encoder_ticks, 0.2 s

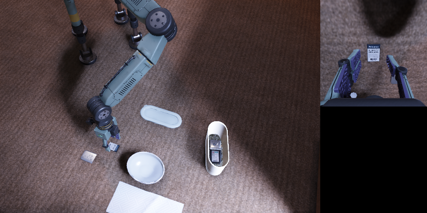R joints -24 84 119 95 -77 -60 -121, 691 -183 52, 5 -2 -100, 71 -71 5, 56. Torso joints 111. Camera 1216 -162 1039, -51 21 -83, 40 92 -2
1775,3002,3404,3128,1167,1366,666,56,111

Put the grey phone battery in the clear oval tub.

1802,2971,3408,3063,1136,1357,710,56,110
